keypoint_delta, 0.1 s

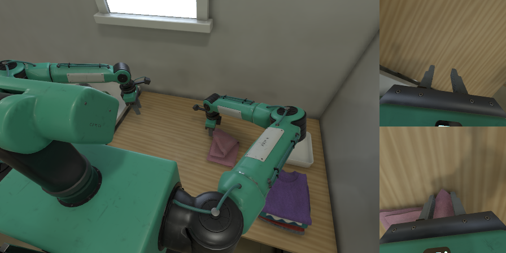R 74 853 670, 0 100 0, 28 0 96, 36. L -294 698 703, 9 99 -4, 6 -5 -100, 38. Base. Camera 871, -4 77 64, 100 5 0

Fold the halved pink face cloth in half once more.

R500503500 L500500500500500500500500500 B500500500
